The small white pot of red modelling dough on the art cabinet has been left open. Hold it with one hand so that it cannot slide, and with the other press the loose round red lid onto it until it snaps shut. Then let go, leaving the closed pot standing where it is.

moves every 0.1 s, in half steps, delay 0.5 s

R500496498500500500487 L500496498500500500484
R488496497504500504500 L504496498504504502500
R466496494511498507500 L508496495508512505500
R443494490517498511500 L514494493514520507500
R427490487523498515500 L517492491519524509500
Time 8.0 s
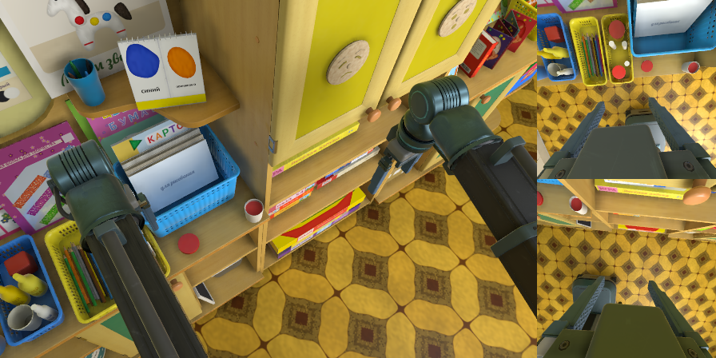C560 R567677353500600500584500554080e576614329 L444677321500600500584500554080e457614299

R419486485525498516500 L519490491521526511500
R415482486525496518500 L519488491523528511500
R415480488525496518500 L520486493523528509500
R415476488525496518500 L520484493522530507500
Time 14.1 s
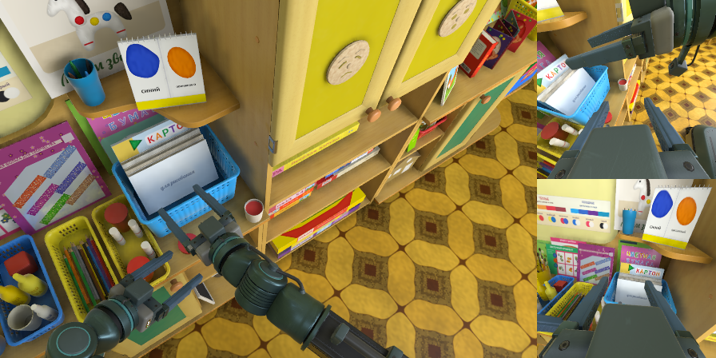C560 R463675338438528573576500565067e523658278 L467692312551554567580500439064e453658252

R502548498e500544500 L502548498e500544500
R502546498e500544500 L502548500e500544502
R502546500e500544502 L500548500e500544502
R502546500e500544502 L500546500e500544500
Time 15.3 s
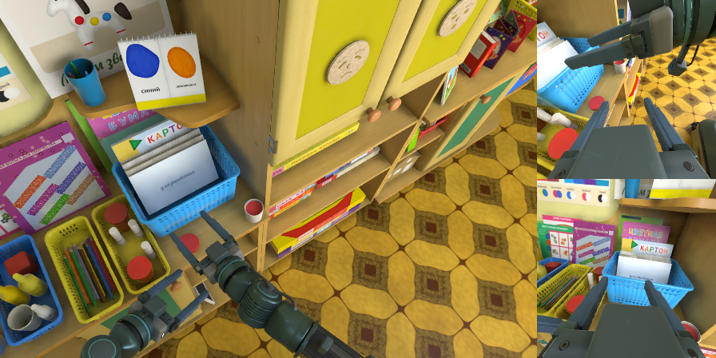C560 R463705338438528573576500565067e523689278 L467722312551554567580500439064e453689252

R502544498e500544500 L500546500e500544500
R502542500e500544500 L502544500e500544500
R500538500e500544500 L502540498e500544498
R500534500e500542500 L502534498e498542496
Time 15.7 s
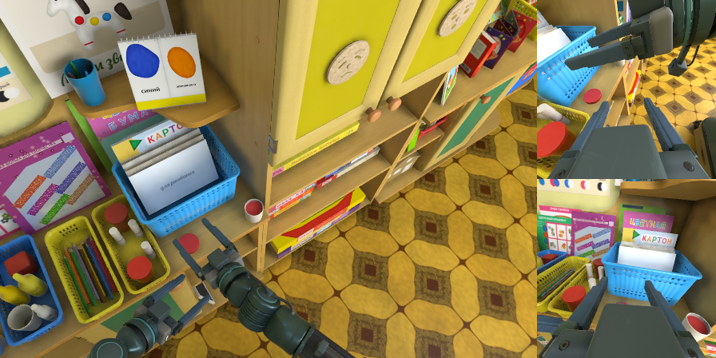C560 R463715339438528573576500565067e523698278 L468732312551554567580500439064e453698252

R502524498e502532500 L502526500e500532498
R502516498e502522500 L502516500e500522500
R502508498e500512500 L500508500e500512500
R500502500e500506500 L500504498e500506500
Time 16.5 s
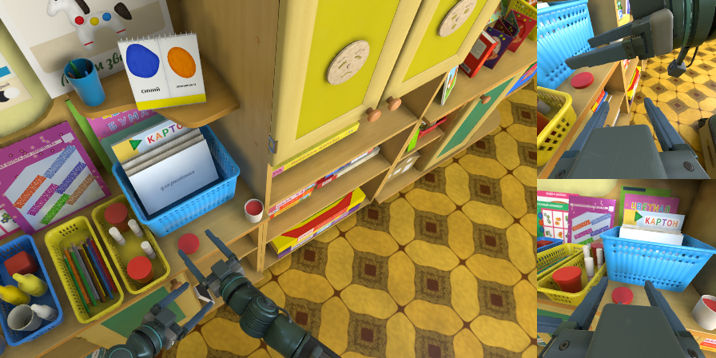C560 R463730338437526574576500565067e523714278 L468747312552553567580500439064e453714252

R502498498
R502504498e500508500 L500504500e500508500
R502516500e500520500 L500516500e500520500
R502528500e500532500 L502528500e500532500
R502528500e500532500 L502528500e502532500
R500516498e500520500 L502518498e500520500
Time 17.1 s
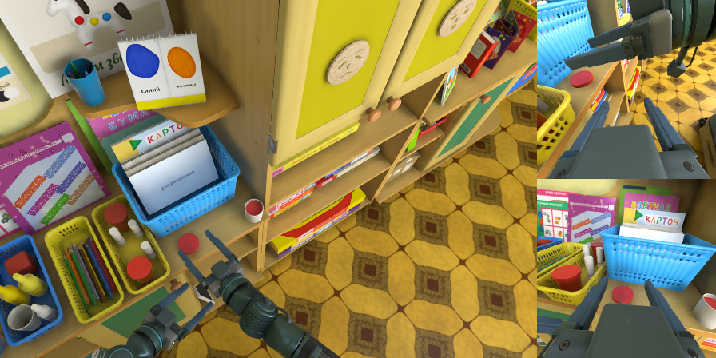C560 R462731339437526574576500565067e523714278 L468747312552553567580500439064e453714252

hold
hold
L500496500
R502496500
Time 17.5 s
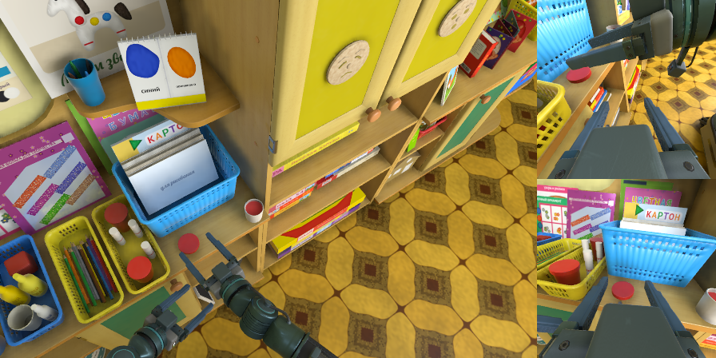C560 R463736339437526574576500565067e523719278 L468753312552553567580500439064e453719252

hold
R496502504498500498500
R491510509496500496500
R483518515492500495500
R479526519489500493500
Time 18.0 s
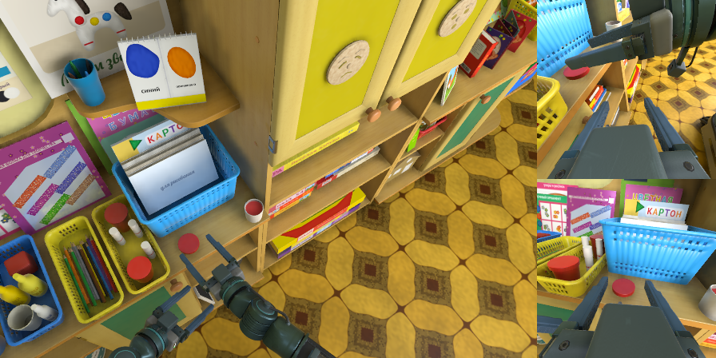C560 R462737338437526574576500565067e523720278 L467754312552553567580500439064e453720252

R479526519489500491500
R485524515491500491500
R493516509494500494500 L502496500
R496508504496500496500
hold
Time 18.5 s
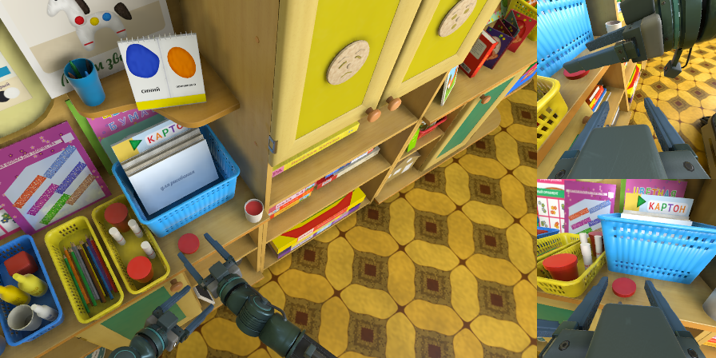C560 R460740341438531572576500565067e518720282 L467754312552553567580500439064e453720252

R500500500
hold
hold
hold
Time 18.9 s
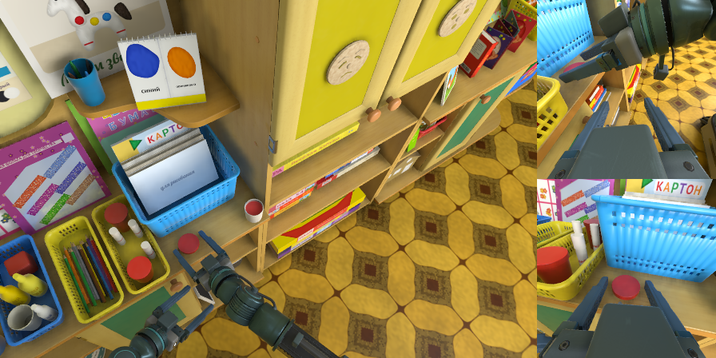C560 R457745344440539570576500565067e515720285 L467754312552553567580500439064e453720252

R496496502
R488494507
R487496511
R489498513
R493498509
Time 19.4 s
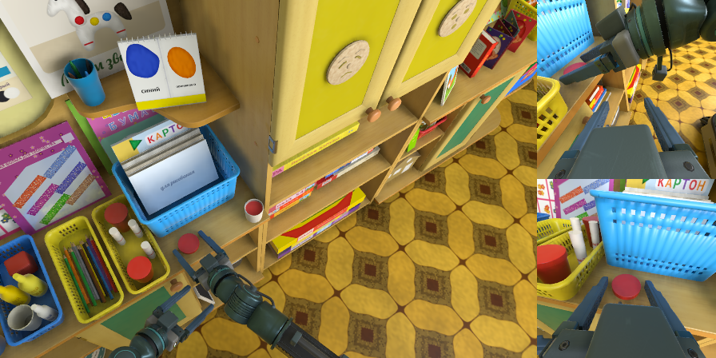C560 R456745344441540570576499565067e514720286 L468754312552553567580500439064e453720252

R496498504
hold
hold
R500496500
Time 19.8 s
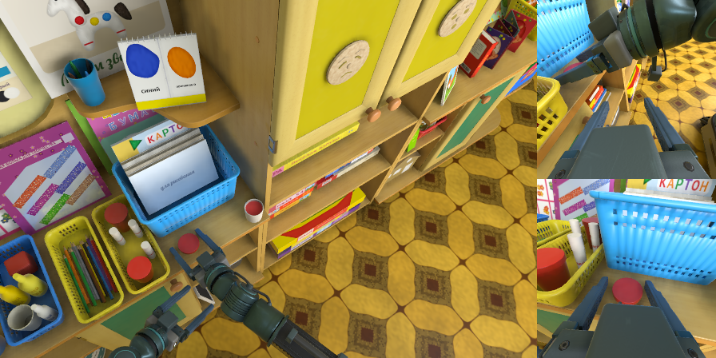C560 R454745346441540570576499565067e512720288 L468754312552553567580500439064e453720252

hold
hold
hold
hold
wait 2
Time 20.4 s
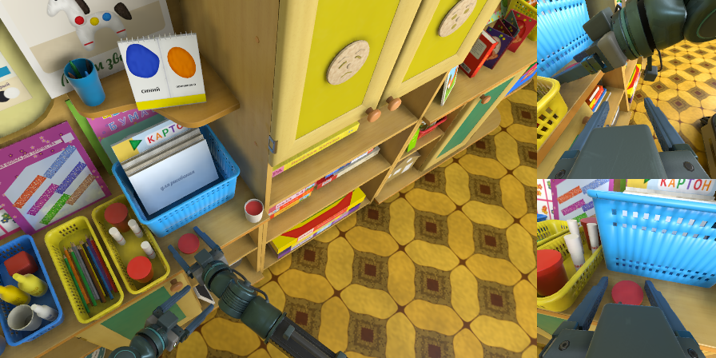C560 R453745347441540570576499565067e511720288 L468754312552553567580500439064e453720252

hold
R498496500 L498496494
R496496502 L493496488
R496496502 L491496487
R498496502 L491498489
L493498492
R500496500 L496496494
hold
R500496500
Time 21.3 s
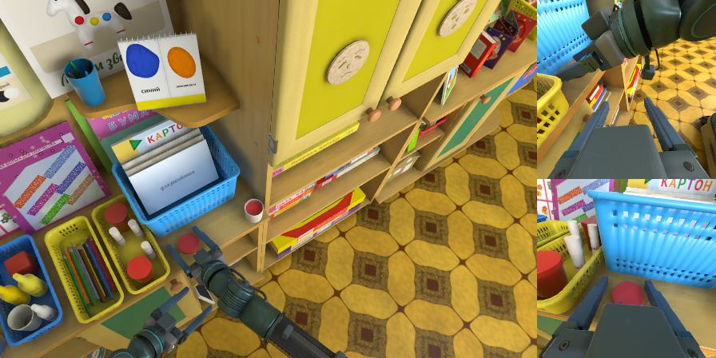C560 R452745347441540570576499565067e510720289 L466753310552553567579500439064e452720250

hold
hold
R502496500
hold
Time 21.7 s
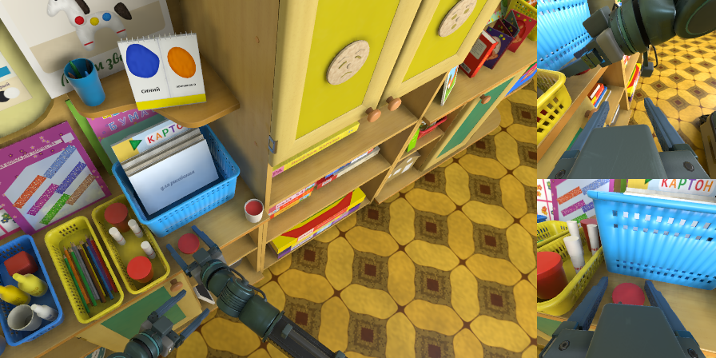C560 R452745348441540570576499565067e510720289 L465753309552553567580500439064e451720249

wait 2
R506496496
R511498491
R517498487
R517498487
R515498489
R511498491500500500500
R508498493
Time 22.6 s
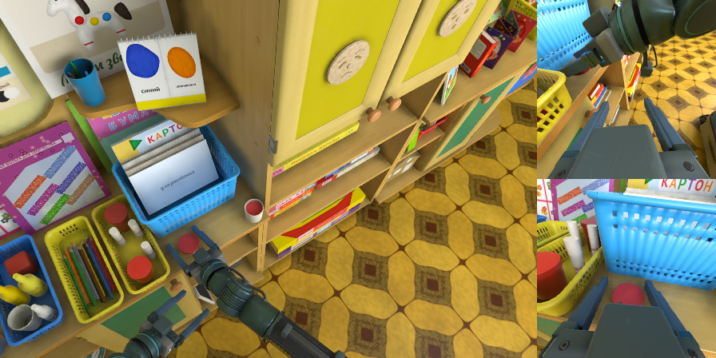C560 R452745347441539570576499565067e511720288 L465754309552553567580500439064e451720250

hold
hold
R502498500
hold
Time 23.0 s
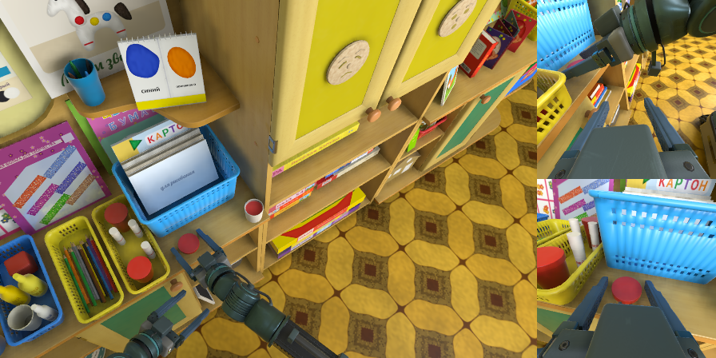C560 R456745345441540570576499565067e514720286 L465753309552553567580500439064e451720250

hold
hold
R502496500500500500477
hold
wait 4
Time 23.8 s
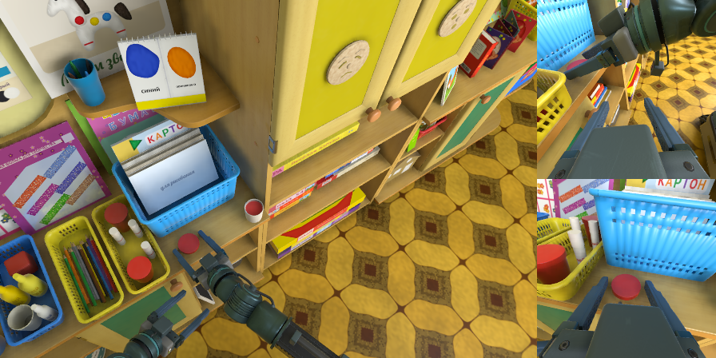C560 R456746344441540570576499565067e514720286 L465753309552553567580500439064e451720250

hold
hold
R502492498 L502492500
R502478498e500482500 L502480500e500482500
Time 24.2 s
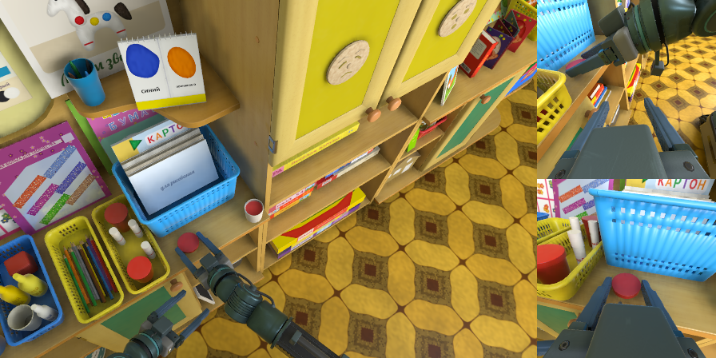C560 R456746344441540570576499565053e514720286 L465753309552553567580500439064e451720250

R500462498e500466500 L502462500e500466500
R500450500e500458500 L500450498e500458498
R502450500e500454502 L500450498e500454498
R502458500e500462502 L502458500e500462500
R502474500e500478500 L502474500e502478500
hold
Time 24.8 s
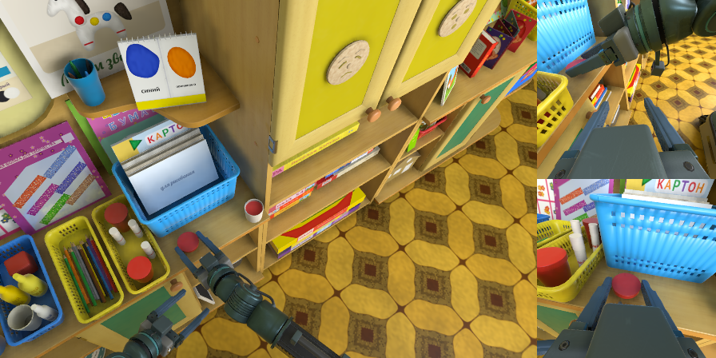C560 R456742344441540570576499565053e514716286 L465750309552553567580500439064e451716250

hold
hold
hold
R520488507502498504500 L501494510
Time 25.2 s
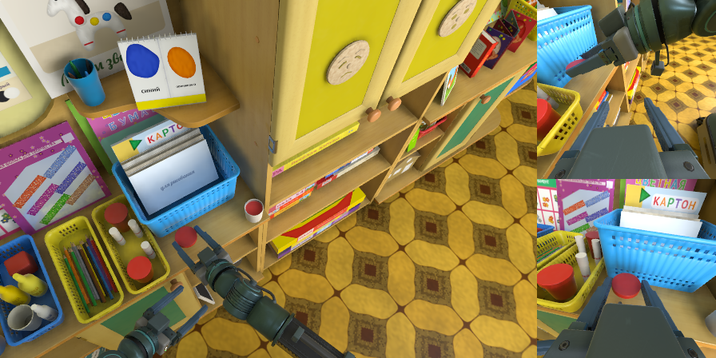C560 R456734344441540570576499565053e514708286 L465742309552553567580500439064e451708250

R541478517507496508500 L504492526502502500500
R562474526509496507500 L517492549502504500500
R570474529509496507500 L528492566502504498500
R570478529506494506500 L539494576
R564484528504494504500 L545496577500502500500
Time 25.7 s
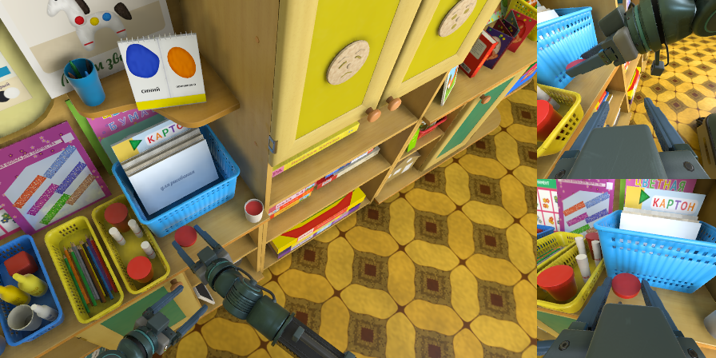C560 R457734344441540570576499565053e516708286 L465742309552553567580500439064e451708250

R558488526504496504500 L549498577500504502500
R556492524502496502500 L549500577
R556496524502496500500 L549500575498502502500
R554498525500496500500 L549502575498502502500
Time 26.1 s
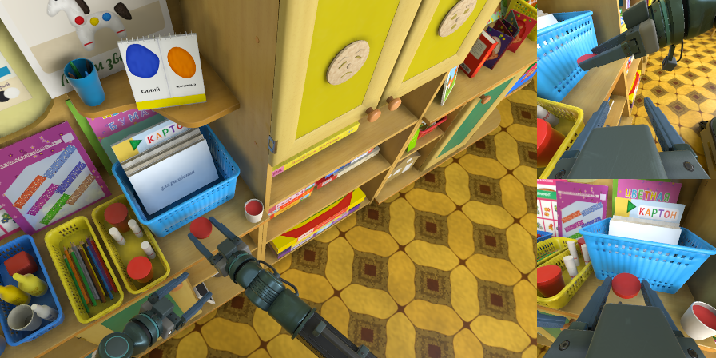C560 R470730350436533570574500568053e531708290 L469741321554551567578499437064e453708262

R547498521500496500500 L542502565498502502500
R539498515 L533500552498502502500
R531500512500498498500 L522500537
R523500509 L516500527
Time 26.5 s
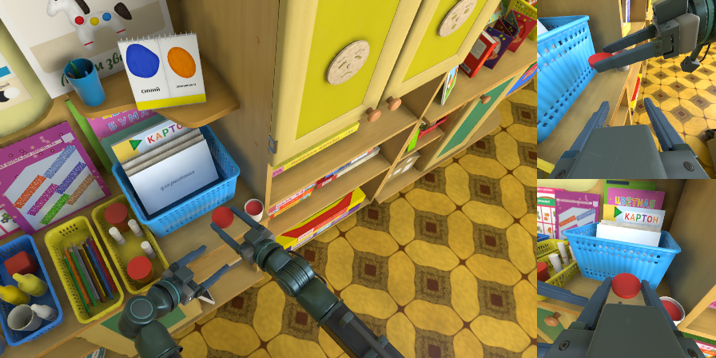C560 R482728356433531568571500570053e543708295 L479742337555552565577500436064e461708278

R514498505 L511498515500502500500
R508498501 L507498508500502500500
R504498502500498500500 L502498504
hold
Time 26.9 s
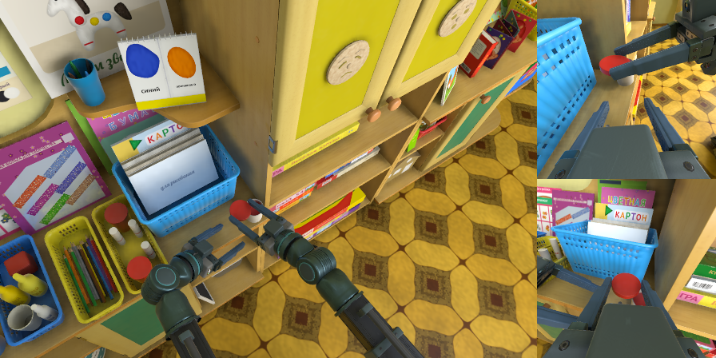C560 R492728360432531566570500572053e551708299 L488743350555554563576500434064e466708290

hold
hold
hold
hold
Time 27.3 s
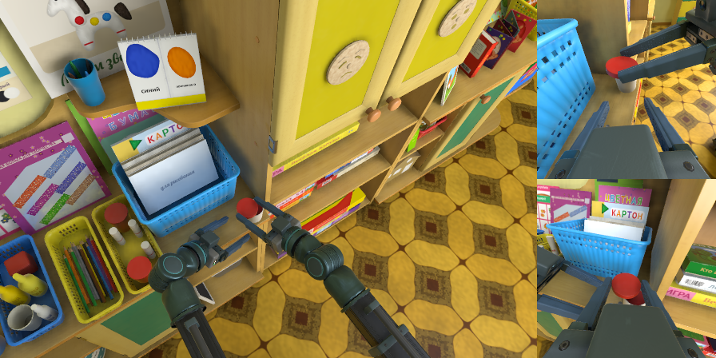C560 R494729361432532566569499572053e552708300 L490743354555555563575500434064e467708293

R500496498
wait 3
L511494507502502500500
L521492517502506498500
L530496528500508500500
L532500534498510502500
L532504530498510502500
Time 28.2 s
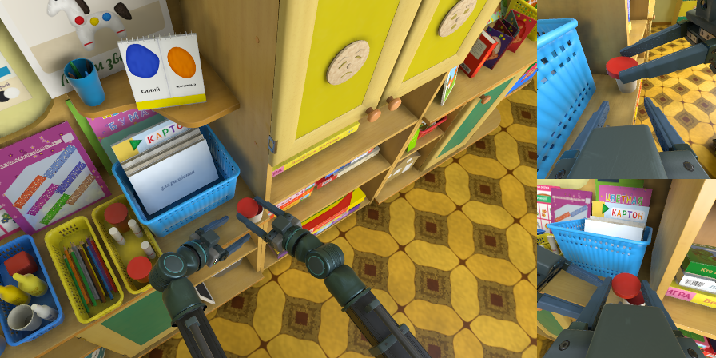C560 R494729362431532565569499573053e552708300 L490743354555555563575500434064e467708293

L524506523496508504500
L519506515
L513504511498502502500
L508500505498502502500
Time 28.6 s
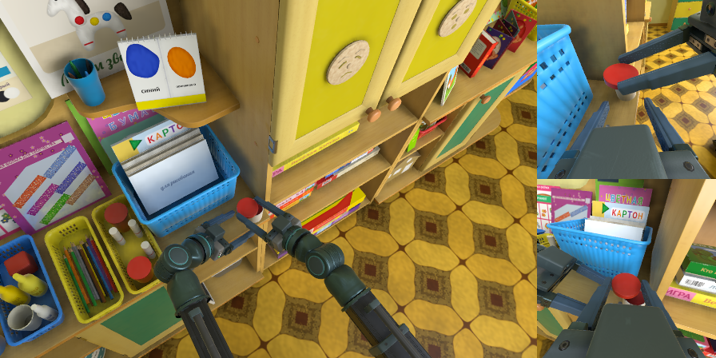C560 R494729362431532565569499573053e552708300 L495743359559555560571500430064e470708300

L504500504
hold
hold
hold
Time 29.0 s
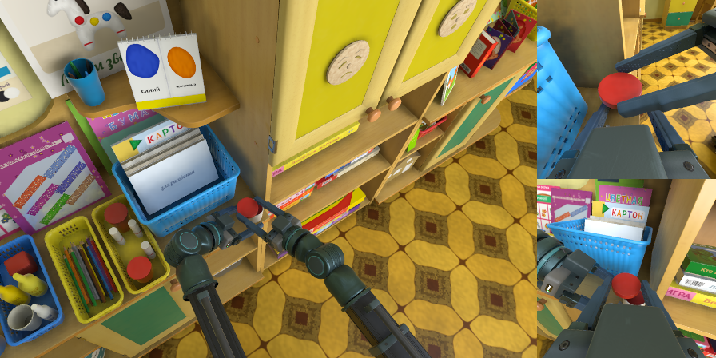C560 R494729362431532565569499573053e552708300 L499745363560558556568500427064e473708305

hold
hold
L500496498
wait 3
L502496502500500500478
L506496506
hold
hold
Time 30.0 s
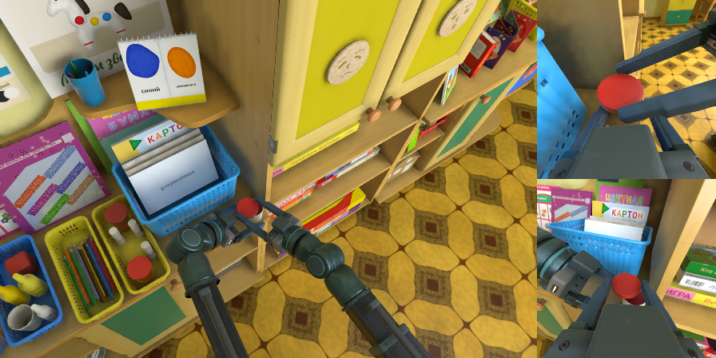C560 R494729362431532565569499573053e552708300 L500745364560558555568500427064e473708306

L500496500
hold
hold
hold
R502500498498504500500 L494496494500500500495
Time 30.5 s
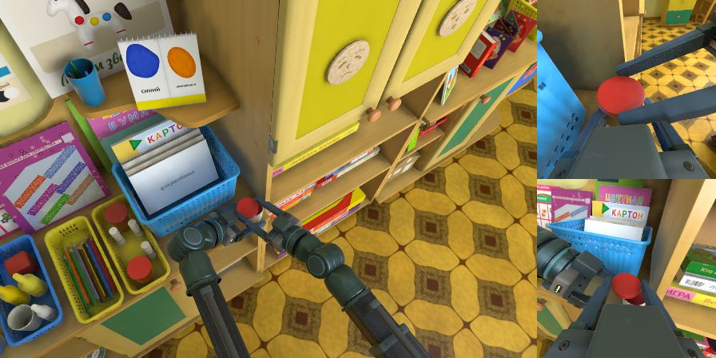C560 R494729362431532565569499573053e552708300 L501745365560558555568500427055e474708307

R502502498498510498500 L485496489
R502502498498512498500 L481496485
R502502500498512498500 L483496487
R502504500498510498500 L489496491
R502504500498506498500
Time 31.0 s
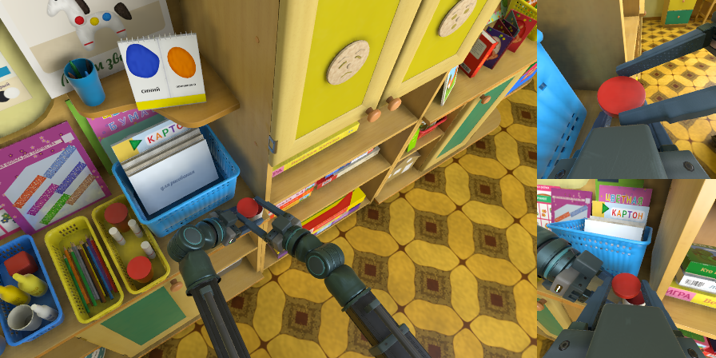C560 R494729362432532566569500572053e552708300 L500745365560558555568500427045e473708307

R504500498498504498500
R502498498
R500498498500500500500
R500496500
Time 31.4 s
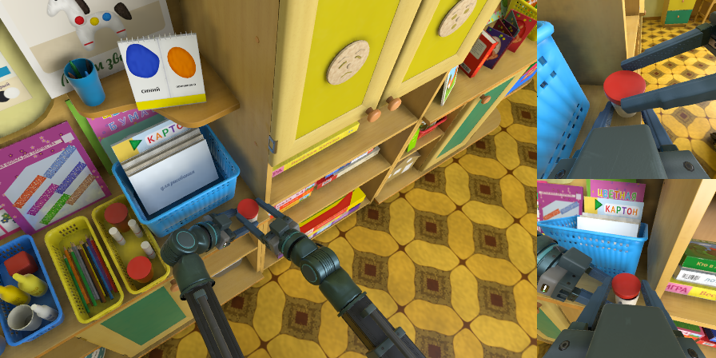C560 R495730362438534571575500566053e549708297 L497745362560558555568500427045e470708305

hold
hold
hold
hold
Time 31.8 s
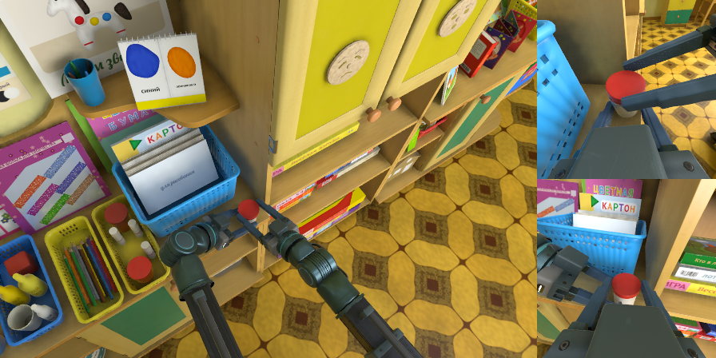C560 R495731361439535571576500565053e549708297 L497745362560558555568500427045e470708305

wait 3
R500500500498500498500
R498504500
R498506500498500496500
R498504500498500498500
R500502500498500498500
hold
R502500498
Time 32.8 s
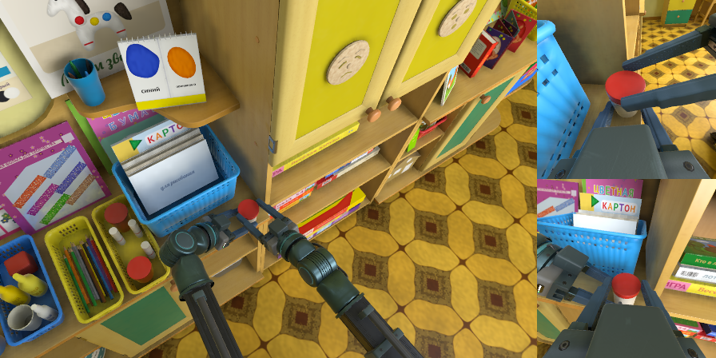C560 R495731362440536571576500565053e548708297 L497745362560558555568500427045e470708305

hold
R500500500498500500500
R500500500
R500502500498500498500
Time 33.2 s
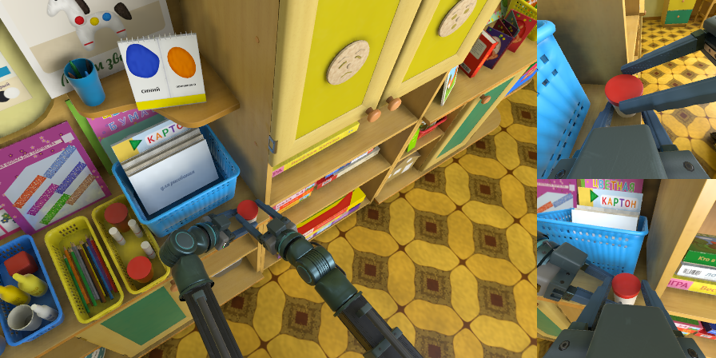C560 R494733362440538570576500565053e548708298 L497745362560558555568500427045e470708305

R500504498
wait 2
R500500498498500500500
R500496500500500502500
R500492500
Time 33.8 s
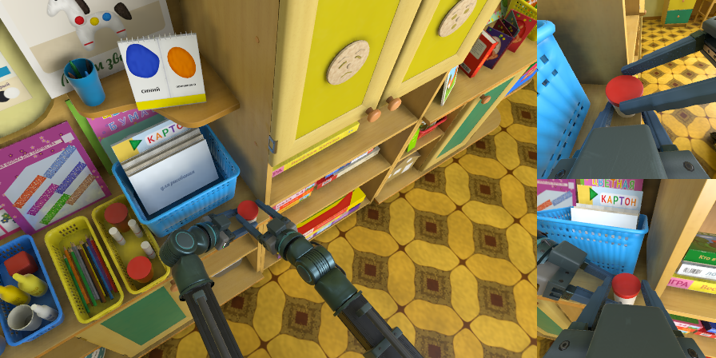C560 R494733362441539570576499565053e548708298 L497745362560558555568500427045e470708305

R500492498502500502500
hold
R502496498500500500500
R502500500
R500502500498500498500
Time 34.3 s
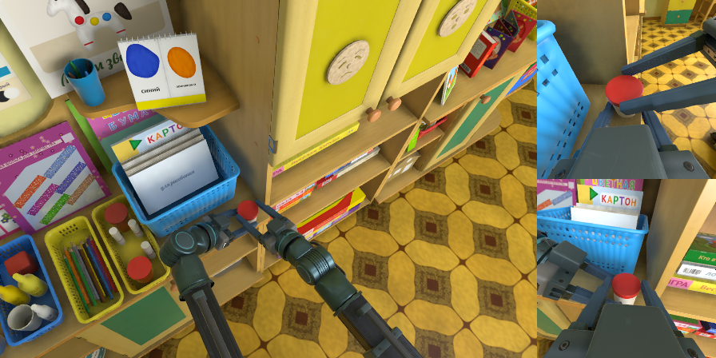C560 R494733362440538570576500565053e548709298 L497745362560558555568500427045e470709305

R500504500498500498500
R500502498498500498500
hold
R500498498
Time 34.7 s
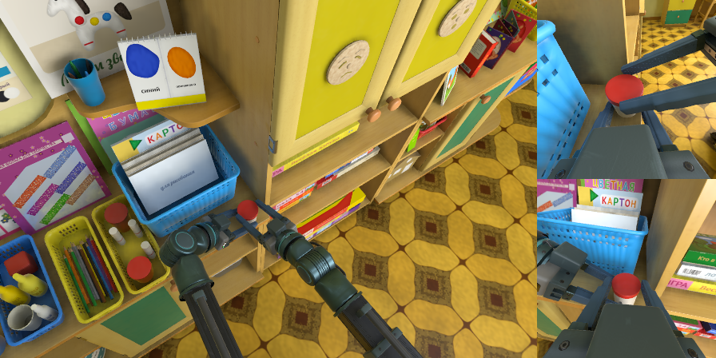C560 R494733362440538570576500565053e548708298 L497745362560558555568500427045e470708305

hold
hold
R500500500498500500500
R500504500498500498500
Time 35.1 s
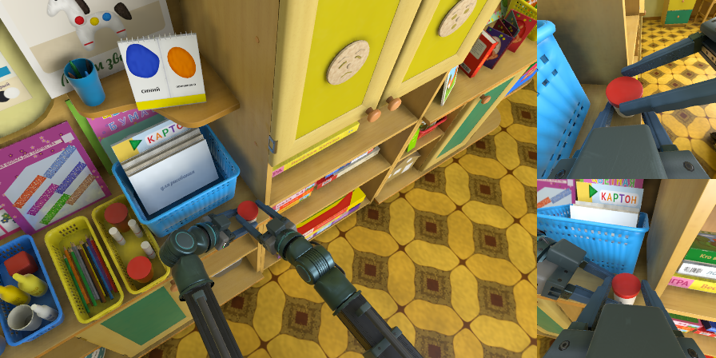C560 R494734362441540570576499565053e547708298 L497745362560558555568500427045e470708305

R502506498498500498500 L502496500
R500508498496500496500
R500512498494498496500
R500514500494498496500
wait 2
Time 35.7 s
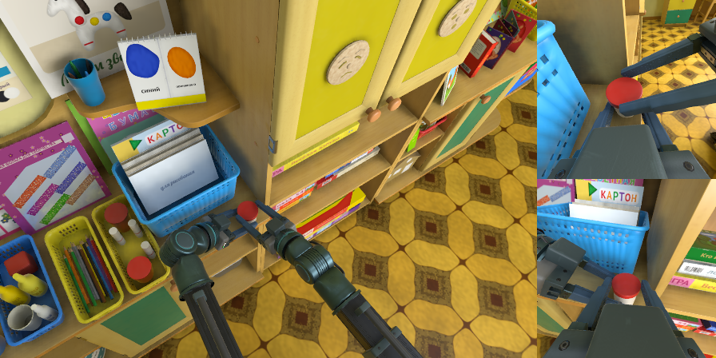C560 R494734362441541570576499565053e547708299 L497745362560558555568500427045e470708305

R500514498494500496500
hold
hold
R500506498496500500500
R500500498498500502500
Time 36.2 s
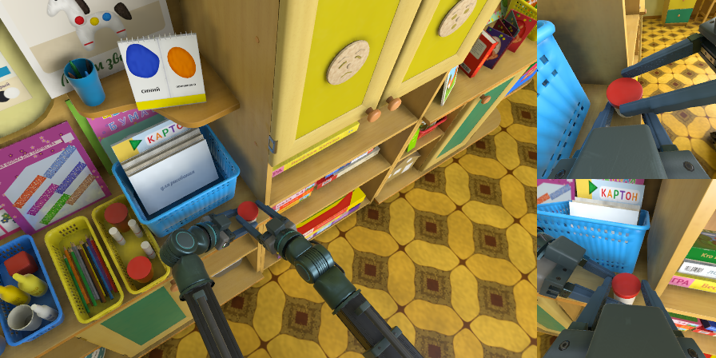C560 R494735362441542569576499565053e547708299 L497745362559559555568500427045e470708305

R500496498
R500494498500500504500
hold
hold
hold
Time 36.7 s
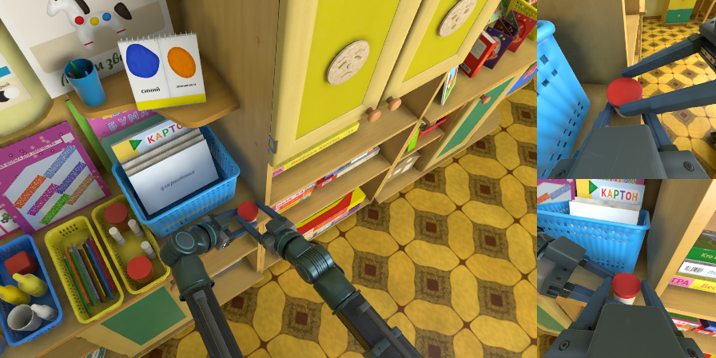C560 R494735362441541570576499565053e547709299 L497745362560558555568500427045e470709305

R500494498500500502510
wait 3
R500494498
hold
R502492496502500502500
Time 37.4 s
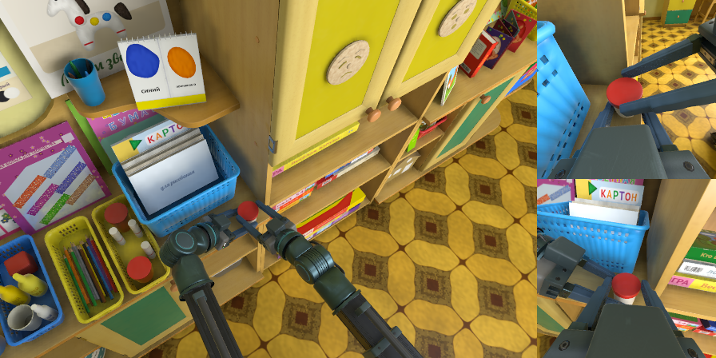C560 R495735362441541570576499565053e547709299 L497745362560558555568500427045e470709305

R507488489504500504500
R513482481506500506500
R518476475509500507500
R526474466509500507500
R533476460509500507500
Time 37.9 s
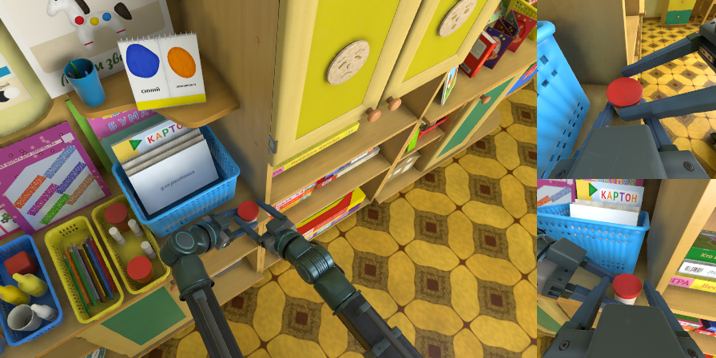C560 R494734362441541570576500565063e548708298 L497745362560558555568500427045e470708305

R541482455 L502496500
R545490453 L504496502
R539498459 L508496503
R528502468498500498500 L510496505
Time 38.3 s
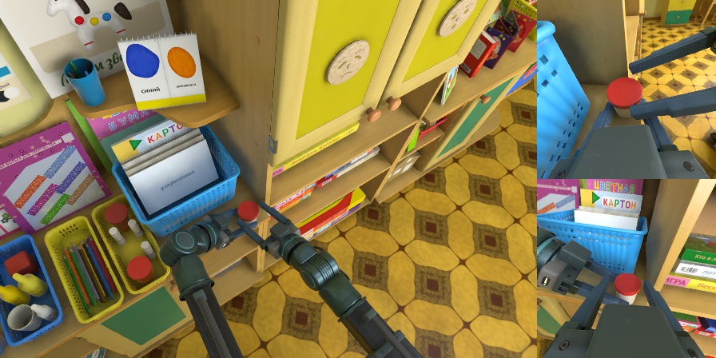C560 R497731358439535571576500565063e552708292 L497745362560558555568500427045e470708305

R517502479 L508496505
R509500489 L506496504
L506496502
hold
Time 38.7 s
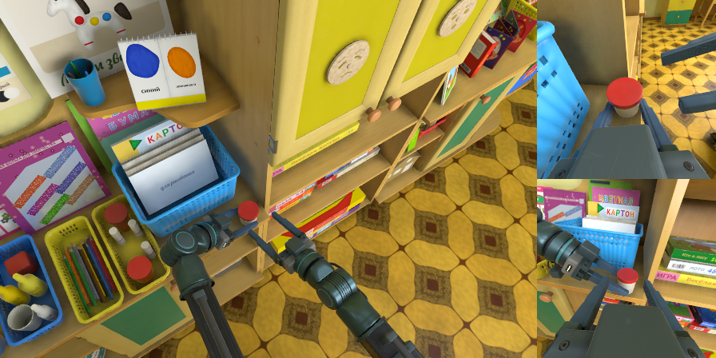C560 R506728348438531572576500565063e561708282 L497745363560558555568500427045e471708306

hold
hold
hold
L500496500500500500515
